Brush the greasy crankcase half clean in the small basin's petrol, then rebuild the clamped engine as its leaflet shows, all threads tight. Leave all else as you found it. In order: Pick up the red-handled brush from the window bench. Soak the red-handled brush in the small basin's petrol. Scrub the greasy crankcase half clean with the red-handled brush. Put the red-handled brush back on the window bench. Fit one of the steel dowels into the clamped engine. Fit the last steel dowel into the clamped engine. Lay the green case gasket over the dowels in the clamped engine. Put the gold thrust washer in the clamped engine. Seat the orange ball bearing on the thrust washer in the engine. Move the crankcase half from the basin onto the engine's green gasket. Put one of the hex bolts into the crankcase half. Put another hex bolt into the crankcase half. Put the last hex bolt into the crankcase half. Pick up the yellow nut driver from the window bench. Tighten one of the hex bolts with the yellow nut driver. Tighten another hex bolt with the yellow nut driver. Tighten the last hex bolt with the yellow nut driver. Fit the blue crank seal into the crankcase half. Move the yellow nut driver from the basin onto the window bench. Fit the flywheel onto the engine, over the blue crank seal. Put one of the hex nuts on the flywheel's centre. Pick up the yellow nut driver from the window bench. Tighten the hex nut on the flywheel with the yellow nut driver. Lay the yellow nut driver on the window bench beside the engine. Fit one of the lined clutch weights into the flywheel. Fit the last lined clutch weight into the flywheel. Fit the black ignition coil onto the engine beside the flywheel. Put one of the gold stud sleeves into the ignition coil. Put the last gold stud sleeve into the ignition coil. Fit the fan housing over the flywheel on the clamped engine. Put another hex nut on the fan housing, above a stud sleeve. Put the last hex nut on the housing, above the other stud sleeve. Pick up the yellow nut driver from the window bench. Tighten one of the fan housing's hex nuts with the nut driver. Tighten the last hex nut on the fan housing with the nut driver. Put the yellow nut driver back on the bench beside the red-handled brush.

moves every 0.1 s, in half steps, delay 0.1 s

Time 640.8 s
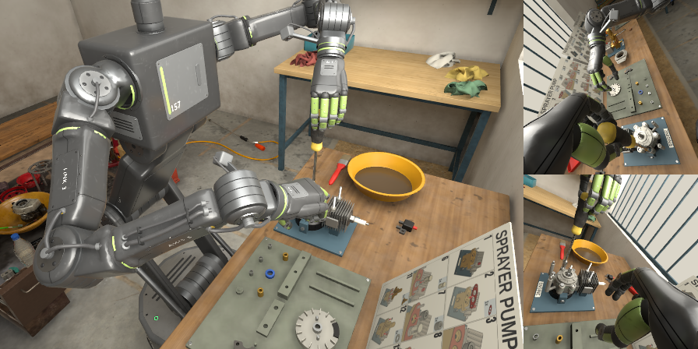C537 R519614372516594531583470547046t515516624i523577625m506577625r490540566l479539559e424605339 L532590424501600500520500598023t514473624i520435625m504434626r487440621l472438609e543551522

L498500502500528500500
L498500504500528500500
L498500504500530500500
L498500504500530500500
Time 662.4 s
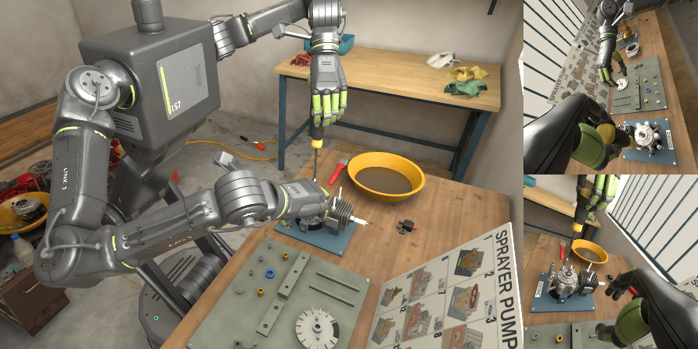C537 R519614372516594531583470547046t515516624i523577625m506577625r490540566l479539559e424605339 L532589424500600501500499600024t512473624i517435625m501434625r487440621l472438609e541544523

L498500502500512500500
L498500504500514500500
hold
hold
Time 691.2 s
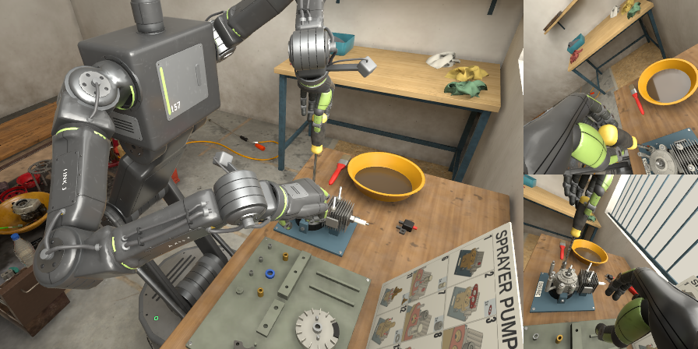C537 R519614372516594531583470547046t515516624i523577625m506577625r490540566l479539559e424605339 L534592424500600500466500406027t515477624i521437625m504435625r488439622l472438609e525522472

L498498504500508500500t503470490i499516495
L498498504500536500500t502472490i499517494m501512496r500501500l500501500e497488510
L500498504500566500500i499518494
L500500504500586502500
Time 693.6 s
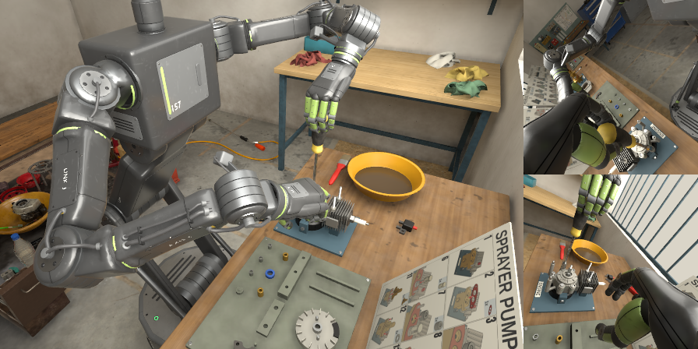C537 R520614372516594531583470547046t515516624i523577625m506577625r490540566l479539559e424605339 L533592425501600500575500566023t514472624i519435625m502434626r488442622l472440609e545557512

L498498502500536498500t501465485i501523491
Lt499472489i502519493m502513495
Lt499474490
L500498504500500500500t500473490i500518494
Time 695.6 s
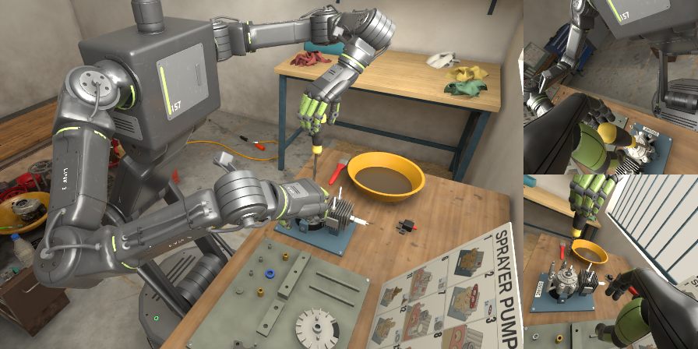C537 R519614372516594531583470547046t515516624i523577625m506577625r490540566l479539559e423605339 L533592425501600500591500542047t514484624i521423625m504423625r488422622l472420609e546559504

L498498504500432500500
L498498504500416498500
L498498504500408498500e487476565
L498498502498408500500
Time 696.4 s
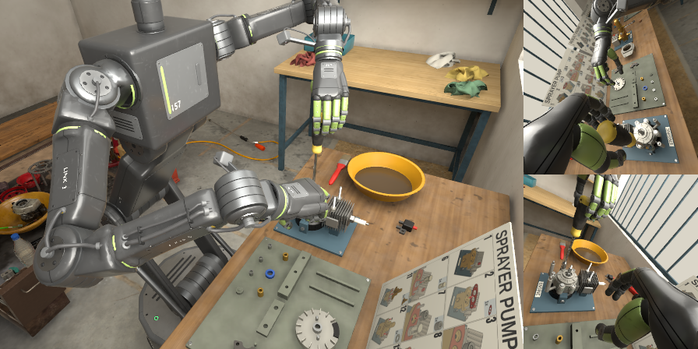C537 R519614372516594531583470547046t515516624i523577625m506577625r490540566l479539559e423605339 L533592425501600501500499600047t515484624i521423625m504423625r488422622l472420609e541547524

L498498502500416498500
L498498500500414500500
L500498500500410500500e493454433
L500498500502404498500
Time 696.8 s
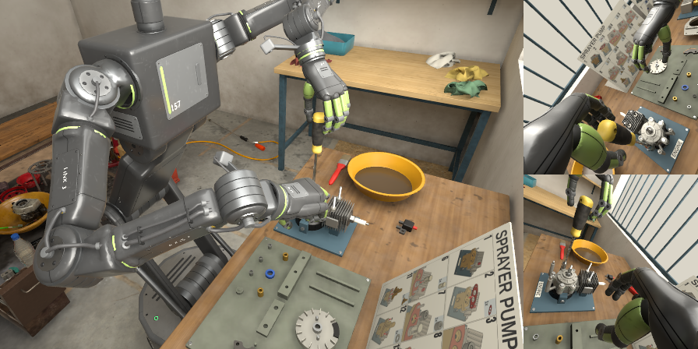C537 R519614372516594531583470547046t515516624i523577625m506577625r490540566l479539559e423605339 L533592425500600500440500580047t515484624i521423625m504423625r488422622l472420609e539538519

L500498500502400498500
L500498500500400500500e478458401
L500498502500402500500e468458404
L498498504502402500500
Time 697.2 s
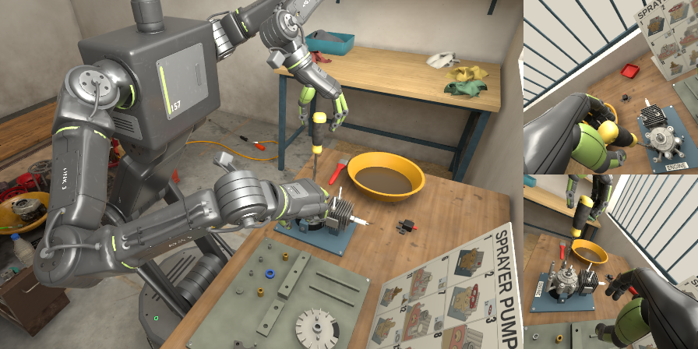C537 R519614372516594531583470547046t515516624i523577625m506577625r490540566l479539559e424605339 L533592424500600500402500519047t515484624i521423625m504423625r488422622l472420609e536528500

L498498504502400500500
L500498504502400500500e476496423
L500498502502402500500e467484432
L498498502500406500500e460478442
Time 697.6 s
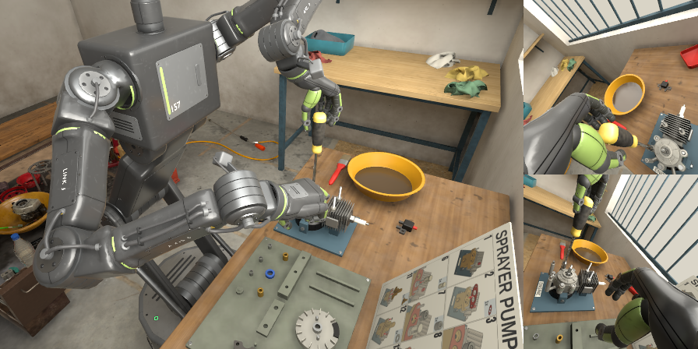C537 R519614372516594531583470547046t515516624i523577625m506577625r490540566l479539559e424605339 L533592425500600500416500446047t515484624i521423625m504423625r488422622l472420609e530524482

L498498504500420500500
L500496504500438500500e489504471
L500498504500466500500
hold
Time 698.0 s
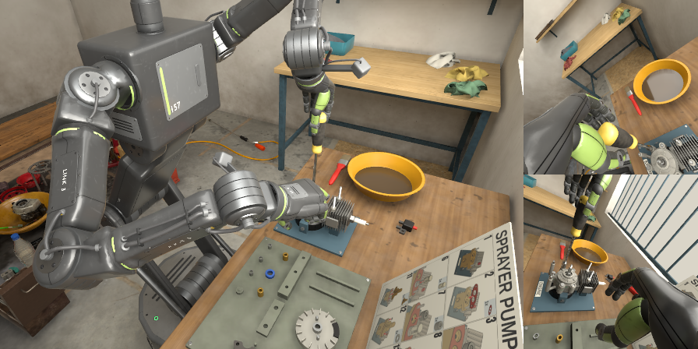C537 R519614372516594531583470547046t515516624i523577625m506577625r490540566l479539559e424605339 L533592424500600500462500407047t515484624i521423625m504423625r488422622l472420609e525522473

hold
hold
Lt500494500i500505500m500505500r500505500l500504500
hold
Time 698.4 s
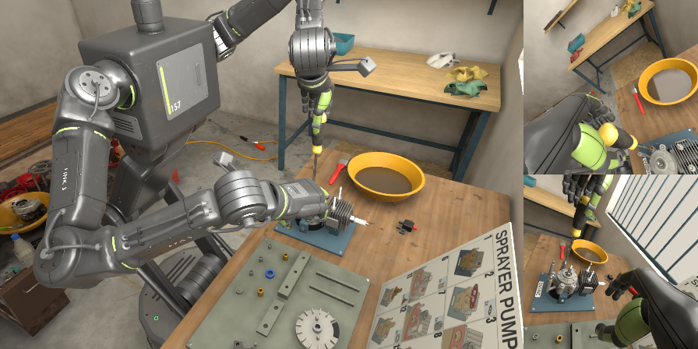C537 R519614372516594531583470547046t515516624i523577625m506577625r490540566l479539559e424605339 L533592425500600500466500406047t515484624i521423625m504423625r488422622l472420609e524522472

Li500505500m500505500r500506500l500504500
Lt500495500i500505500m500505500r500506500l500504500
Li500505500m500505500r500506500l500504500
Lt500495500i500505500m500505500r500506500l501505500
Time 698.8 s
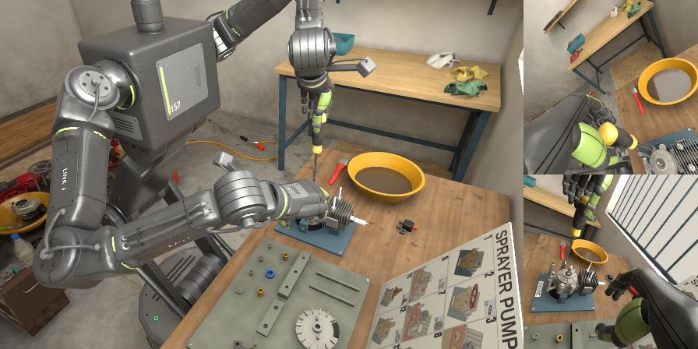C537 R519614372516594531583470547046t515516624i523577625m506577625r490540566l479539559e424605339 L533592424500600500466500406034t515478625i521429625m504429625r488429622l472426609e524522472

Lt501500500i500501500m500505500r500506500l501505500
Lm500505500r500506500l500505500
Lt501489498i500505499m500501499r500503500l500506500
Lt502471491i499514496m500504498
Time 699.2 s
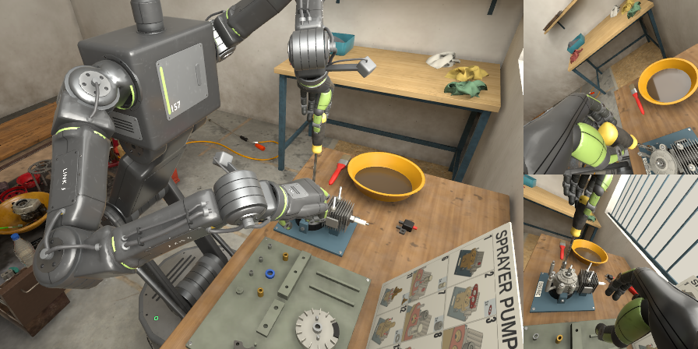C537 R519614372516594531583470547046t515516624i523577625m506577625r490540566l479539559e424605339 L533592425500600500466500406030t515478625i521432626m504434626r488437622l473432609e524522472

Lt503466488i499517495m500506497
Lt503470489m500509497
L500498504500506500500t503470489i500520494m501511496r500501500l500501500
L500498504500534500500t503470488
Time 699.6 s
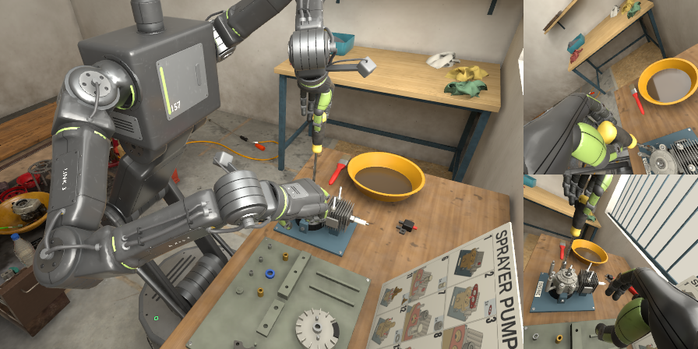C537 R519614372516594531583470547046t515516624i523577625m506577625r490540566l479539559e424605339 L533592425500600500466500406025t515473624i521432626m504433625r488438622l473436609e524522472

L500498502500564500500t503469488i499521493
L498498504498584500500t503468487m500512496
L498498504498594502500t504464485i498523492m500513495e509484551
L498500504500598502500t505461482i498525491m500514495
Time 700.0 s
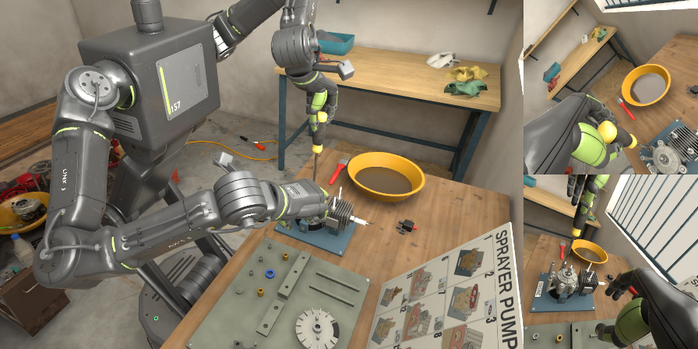C537 R519614372516594531583470547046t515516624i523577625m506577625r490540566l479539559e424605339 L533592424500600500430500429025t515473624i522432626m504433625r488439622l473437609e525520478

L498500504500600500500
L498500504500598500500
L498500504500598502500i500526490e525516587
L498500504500598502500
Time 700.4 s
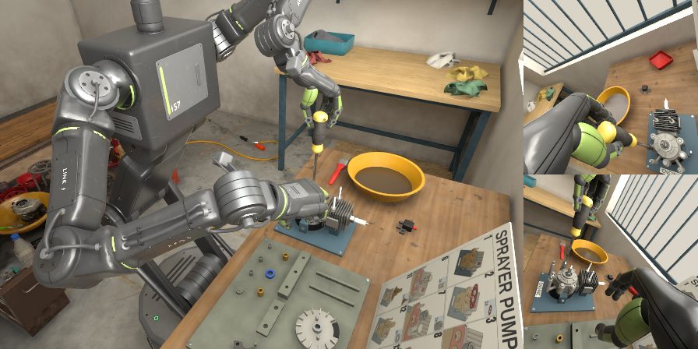C537 R519614372516594531583470547046t515516624i523577625m506577625r490540566l479539559e424605339 L533592424500600500400501497025t516472624i519432626m503433625r488439622l473437609e530519493

L496500504498598502500t503461481
L498500504498598502500e522550595
L500500504500598502500
L498500504500590502500
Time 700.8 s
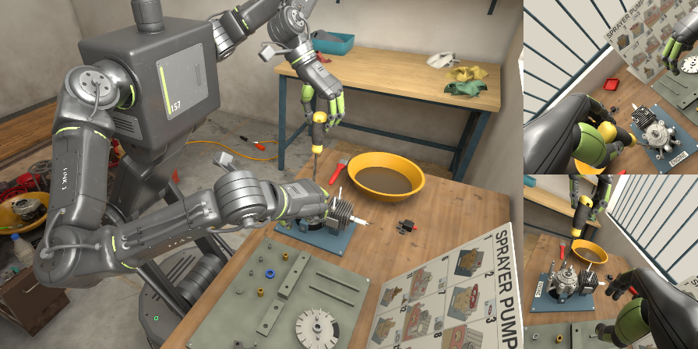C537 R519614372516594531583470547046t515516624i523577625m506577625r490540566l479539559e424605339 L533592424501600500425501566025t516472624i519432625m503433625r488439622l473437609e535527514

L498500504500582502500t502461482m502513494
L500500502500580502500
L500500502500580504500e523570510
L500498502502580502500e531590491
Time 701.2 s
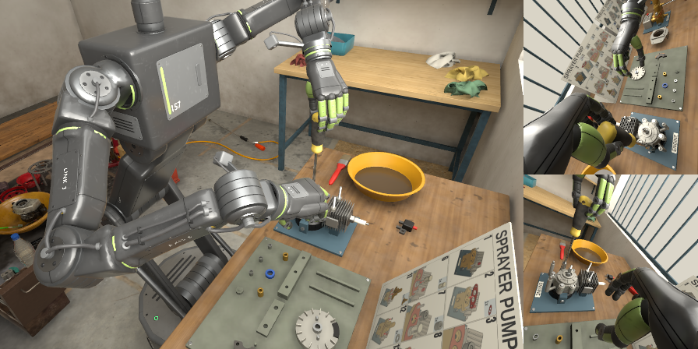C537 R519614372516594531583470547046t515516624i523577625m506577625r490540566l479539559e424605339 L533592425502600500482500598025t515472624i519432625m504433625r488439622l473437609e538538524

L502498502502584502500
L500498502500592502500
L498498502500596500500
L498498502500596500500
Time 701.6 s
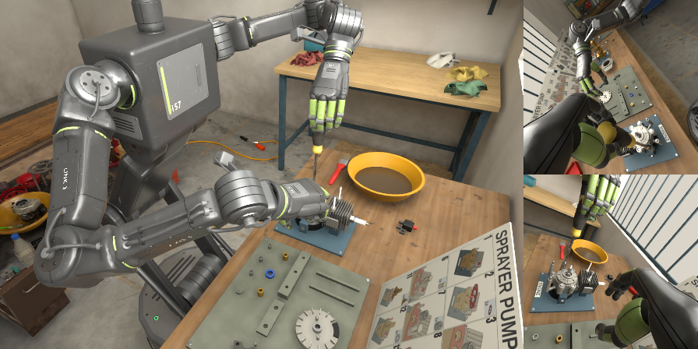C537 R520614372516594531583470547046t515516624i523577625m506577625r490540566l479539559e424605339 L533592425501600500545500589025t515472624i519432625m504433625r488439622l473437609e543553520

L500498502500584500500
L500498502500566500500
L498498502500540498500t502462482
hold
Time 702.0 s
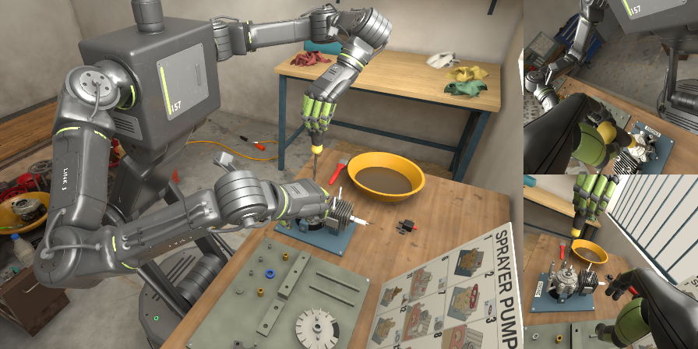C537 R520614372516594531583470547046t515516624i523577625m506577625r490540566l479539559e423605339 L533592425500600499589500546025t514472624i519432625m504433625r488439622l473437609e546559506

hold
hold
hold
hold
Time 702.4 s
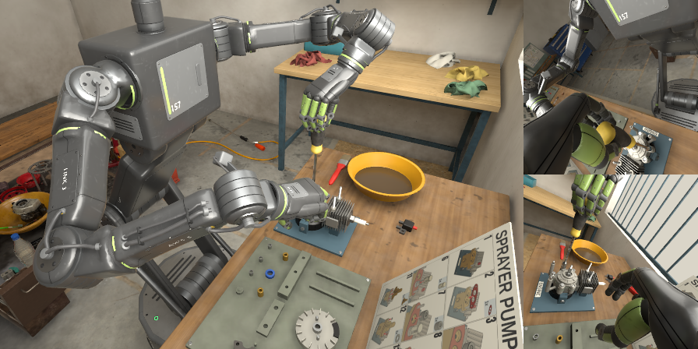C537 R519614372516594531583470547046t515516624i523577625m506577625r490540566l479539559e423605339 L533592425501600500592500540025t512472624i519432625m504432625r488439622l473437609e546559504

hold
L500496502t507462483m501516494
hold
hold
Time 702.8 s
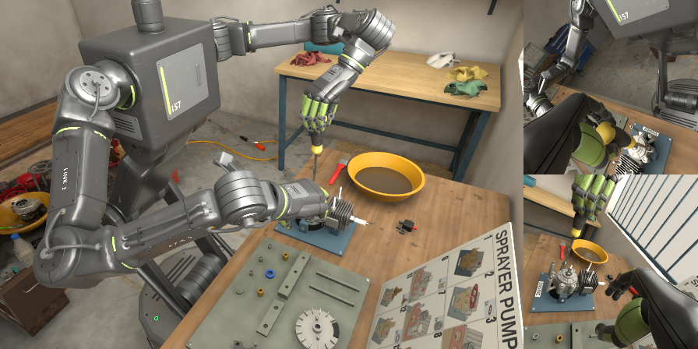C537 R519614372516594531583470547046t515516624i523577625m506577625r490540566l479539559e423605339 L533592425501600500592499540025t512472624i519432625m504432625r488439622l473437609e546559504

hold
Lt503477493i501515496m500509497
Lt500498500i500501500m500501500
Lt500502500i499498500m500498500r500498500l500498500
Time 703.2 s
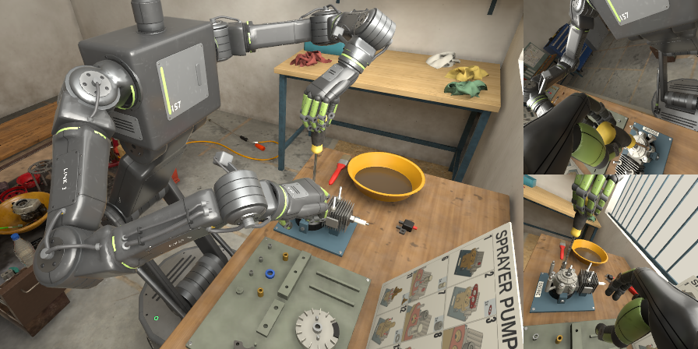C537 R519614372516594531583470547046t515516624i523577625m506577625r490540566l479539559e423605339 L533592425501600500592499540025t512472624i520432625m504432625r488439622l473437609e546559504

Lt500503499i499496500m500496500r500495500l500495500
Lt501509499i500491499m500491499r500486500l500486500
Lt502511500i501489500m500489500r500488500l500485500
Lt502507500i501495500m500495500r500489500
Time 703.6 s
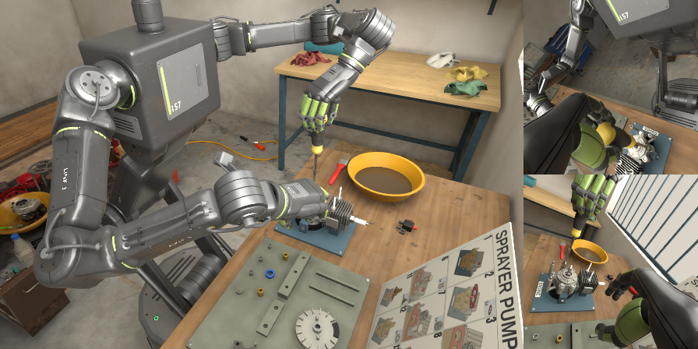C537 R519614372516594531583470547046t515516624i523577625m506577625r490540566l479539559e423605339 L533592425501600500592499540036t512478624i520427625m504427625r488433622l472430610e546559504

Li501500500
L500498502500498500500t501499500m500502500
L498498502500492500500
L498498502500474500500e498490522
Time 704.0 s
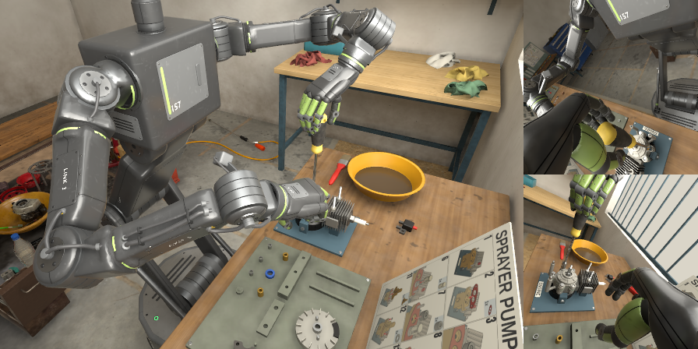C537 R519614372516594531583470547046t515516624i523577625m506577625r490540566l479539559e423605339 L533592425501600500591499541047t514484624i521422625m504422625r488422622l472420610e546559504

L498498504500448500500
L498498504500426500500
L498498504500412500500
L498500502500406500500e486470563
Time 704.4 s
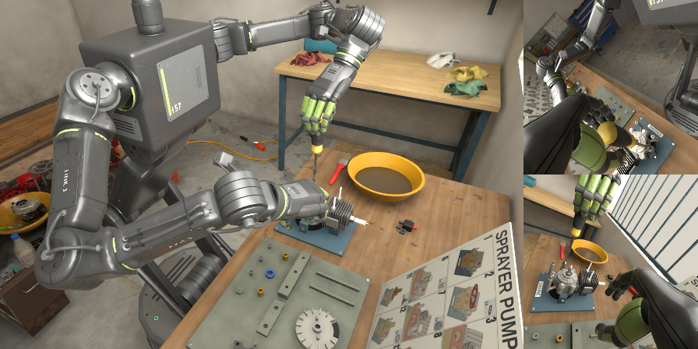C537 R519614372516594531583470547046t515516624i523577625m506577625r490540566l479539559e424605339 L533592425501600501571499571046t515484624i521423625m504423625r488422622l472420610e545557513

L498498502498410500500
L498498500498414500500e483452532
L496500500500416500500
L496496502500418500500
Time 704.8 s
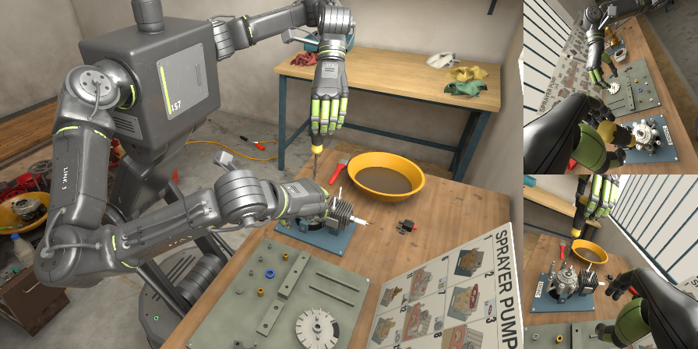C537 R520614372516594531583470547046t515516624i523577625m506577625r490540566l479539559e423605339 L533593425501600501509499600046t515484624i521423625m504423625r488422622l472420610e541548524

L498498502500418500500
L500498500500416500500e492456463
L500498500500412500500
L500498500500406500500
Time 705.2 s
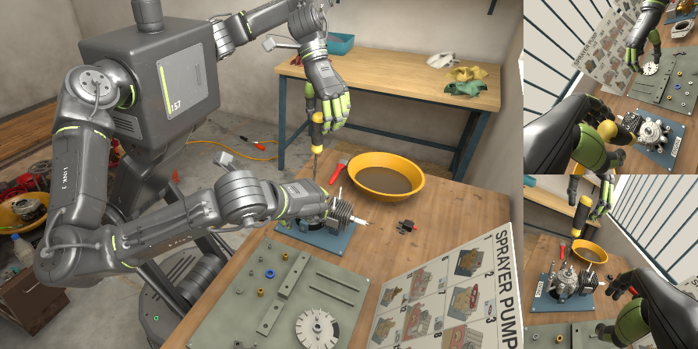C537 R520614372516594531583470547046t515516624i523577625m506577625r490540566l479539559e424605339 L533592425500600501449500586046t515484624i521423625m504423625r488422622l472420610e539539521

L500498500500402498500e489452410
L500498500502400498500
L498498502502402500500e474456401
L498498502502402500500
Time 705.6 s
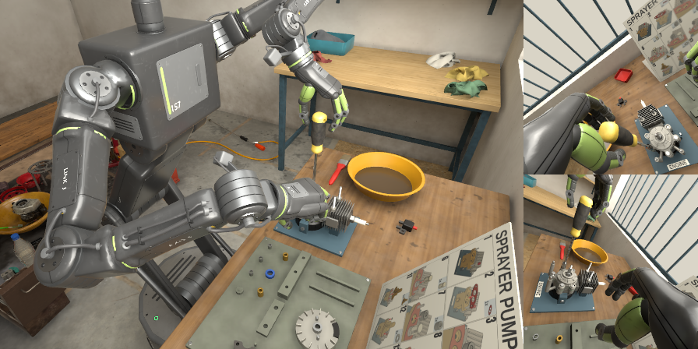C537 R519614372516594531583470547046t515516624i523577625m506577625r490540566l479539559e424605339 L533592425500600500405500530046t515484624i521423625m504423625r488422622l472420610e537529503

L500496504502400500500e473480411
L500498504502402500500e464474418
L500498504500402500500e465482428
L498498502500402500500e472496437
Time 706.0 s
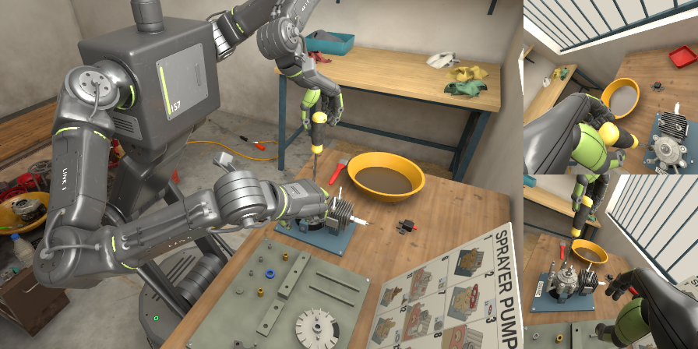C537 R519614372516594531583470547046t515516624i523577625m506577625r490540566l479539559e424605339 L534592425500600500410500457046t515484624i521423625m504423625r488422622l472420610e530522484

L498498504500410500500e473496447
L500496504500426500500
L500498504500450500500
L500500504500478500500
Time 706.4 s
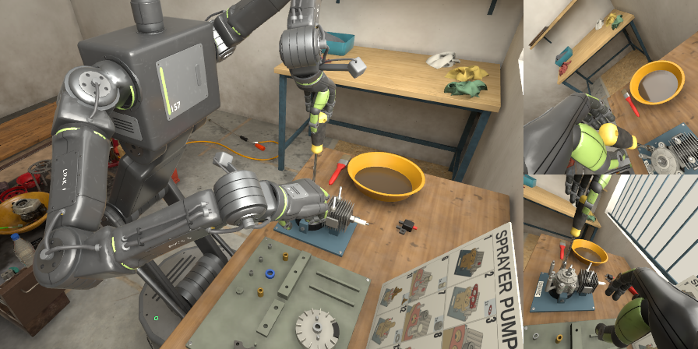C537 R519614372516594531583470547046t515516624i523577625m506577625r490540566l479539559e424605339 L533592425500600499457500410046t515484624i521423625m504423625r488422622l472420610e525521474

hold
L500498502500500500500
L498498502
Lt500496500i500505500m500505500r500506500l500504500
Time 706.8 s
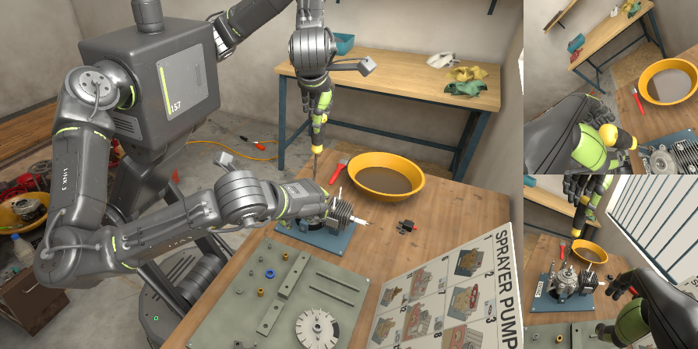C537 R519614372516594531583470547046t515516624i523577625m506577625r490540566l479539559e424605339 L534592425500600500466500406046t515484624i521423625m504423625r488422622l472420610e525522473

hold
Lt500496500i500505500m500505500r500506500l500504500
Lt500497500i500504500m500505500r500506500l500504500
Lt500497500i500504500m500505500r500506500l500504500
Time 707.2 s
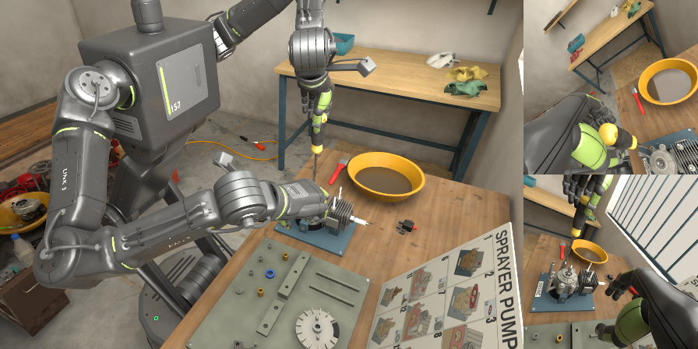C537 R519614372516594531583470547046t515516624i523577625m506577625r490540566l479539559e424605339 L533592425500600500466500406037t515480624i521428625m504428625r488428622l472424610e525522472

Lt500497500i500504500m500505500r500506500l500504500
Lt500497500i500504500m500505500r500506500l500504500
Lt500497500i500505500m500505500r500506500l500505500
Lt500501500i500499500m500505500r500506499l500505500
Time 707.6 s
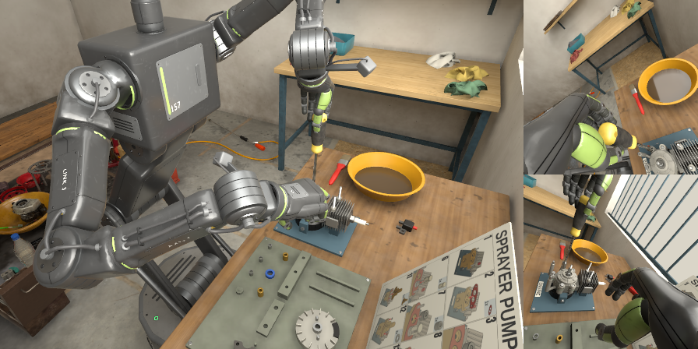C537 R519614372516594531583470547046t515516624i523577625m506577625r490540566l479539559e424605339 L533592425500600500466500406030t515477624i521432625m504434625r488436622l472429610e525522473

Lt501493499i500503499m501501499r500502499l500506500
Lt502476494i500511497m501504498
Lt503468489i499516495m501507496
L500498504500516500500t503471490m500509496
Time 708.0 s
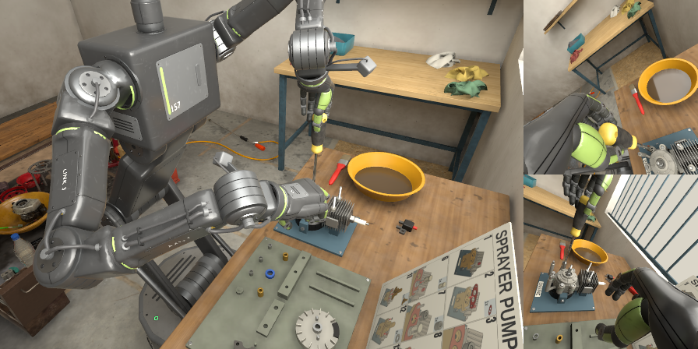C537 R519614372516594531583470547046t515516624i523577625m506577625r490540566l479539559e424605339 L533592425500600500466500406026t515475624i521433625m504435625r488440621l472436610e525522473

L500498504500546500500i499519494m500511496r500501500l500502500e499488514
L498498504500574500500
L498498504500590500500t502471489i499520494m501512496
L498500502498596502500t503467487i499522493e512488556
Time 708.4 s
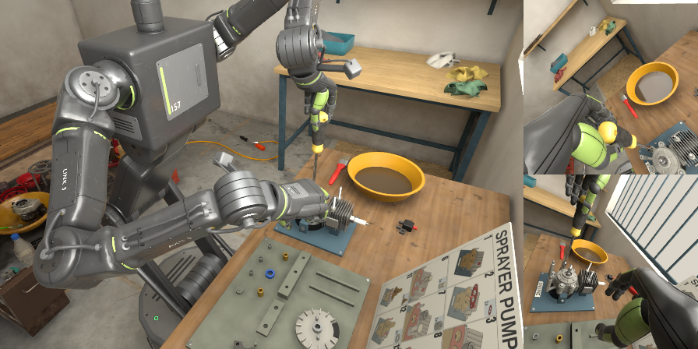C537 R519614372516594531583470547046t515516624i523577625m506577625r490540566l479539559e424605339 L534592425500600500438500422025t516473624i522433625m503435625r488440621l472438610e525520476

L498500502498598502500t503463484i499524491m501514494
L498500504500600500500t504461482i498525490
L498500504500600500500e524510583
L498500504500598502500
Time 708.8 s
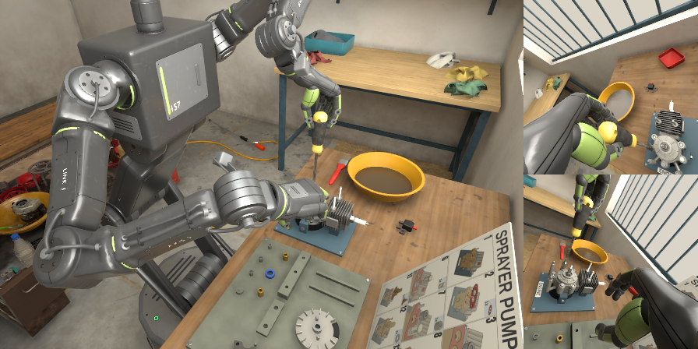C537 R519614372516594531583470547046t515516624i523577625m506577625r490540566l479539559e424605339 L533592424500600500401500485024t515473624i522433625m503435625r488441621l472439610e529519491

L498500504500598502500
L498500504500598502500e524544595
L498500504500598502500
L498500504498594502500
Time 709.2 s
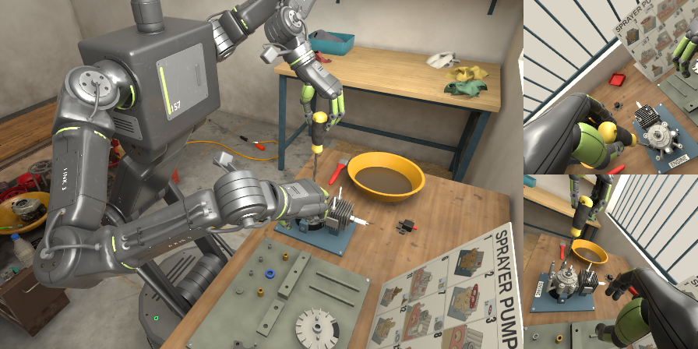C537 R519614372516594531583470547046t515516624i523577625m506577625r490540566l479539559e424605339 L533592424501600501418500558024t516473624i520433625m503436625r488441621l472439610e534525511

L498500504498588502500t502462483e512548558
L500500504500582502500
L500500502500578502500e520560520
L500500502500578502500e530586505
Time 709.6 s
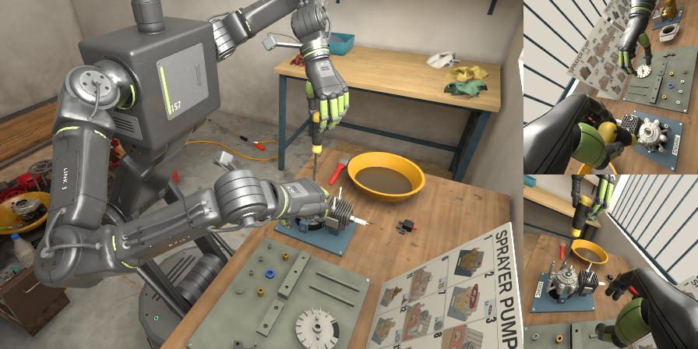C537 R519614372516594531583470547046t515516624i523577625m506577625r490540566l479539559e424605339 L533592425502600500473500596024t516473624i520433625m503436625r488441621l472439610e537535524

L500500502502582502500e532594483
L502498504502588502500
L500498502502594502500
L498498502500598500500
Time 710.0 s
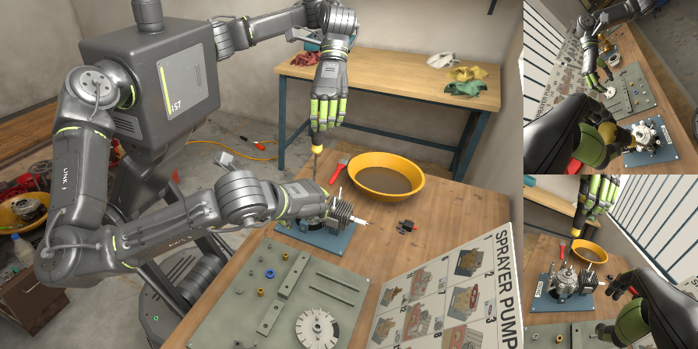C537 R520614372516594531583470547046t515516624i523577625m506577625r490540566l479539559e424605339 L533592425501600500535500594024t516473624i520433625m503436625r488441621l472439610e543553521

L498498502500594500500
L498498502500578500500e507508430
L498498502500556498500
L498498502500526498500t501462483
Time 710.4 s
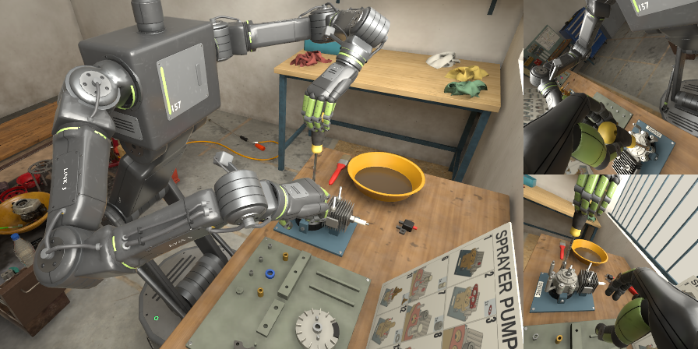C537 R520614372516594531583470547046t515516624i523577625m506577625r490540566l479539559e423605339 L533592425500600500583500556024t516473624i520433625m503436625r488441621l472439610e546558507

hold
hold
hold
Lt502467487i500522492m502513495
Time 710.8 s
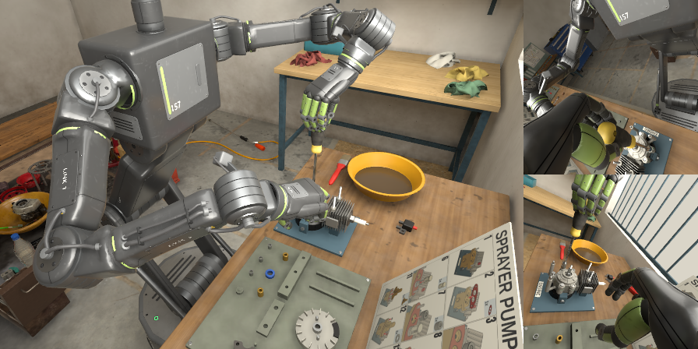C537 R519614372516594531583470547046t515516624i523577625m506577625r490540566l479539559e423605339 L533592425500600500591500540024t514473624i520433625m503435625r488441621l472439610e546558504

Lt501486496i500509498m501505498
Lt500501500i500499500m500499500r500499500l500499500
Lt500502500i499497500m500497500r500497500l500497500
Lt500504500i499495500m500496500r500495500l500495500
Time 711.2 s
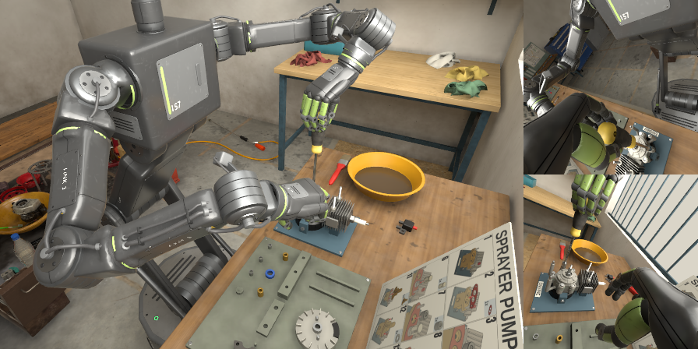C537 R519614372516594531583470547046t515516624i523577625m506577625r490540566l479539559e423605339 L533592425501600500591500541026t513474624i521432626m503434626r488440621l472438610e546558504

Lt501511500i500488500m500488500r500487500l500484500
L500498502500502500500m501488499l500485500
Lt501505500i501497499m501494499r500489500l501489499
L498498502500500500500i501502500
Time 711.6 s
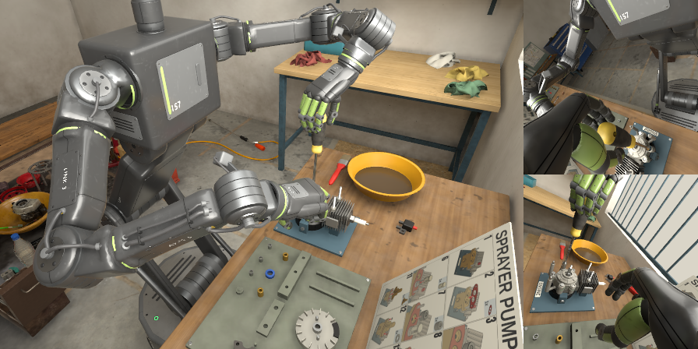C537 R519614372516594531583470547046t515516624i523577625m506577625r490540566l479539559e423605339 L533592425501600500592499540047t514484624i520421626m503423625r488429621l472424610e546558504

L498498502500494500500r500496500l500499500
L498498502500488500500
L498498504500466500500m500501501
L498498504500438498500
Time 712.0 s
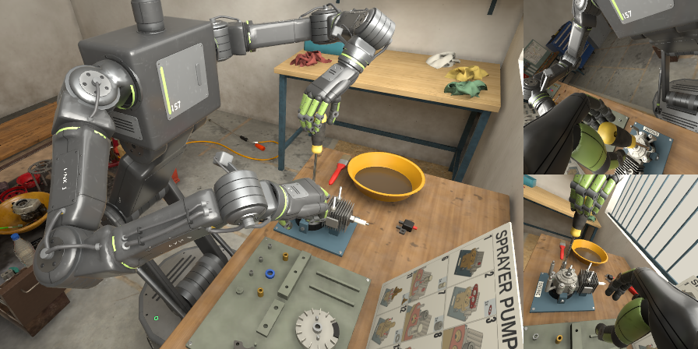C537 R519614372516594531583470547046t515516624i523577625m506577625r490540566l479539559e423605339 L533592425500600500590500544047t515484624i521423626m504422625r488422621l472420609e546558505

L498498504500418498500e491482567
L498498504500408500500
L498498502498406500500
L498498500498412500500e482456542
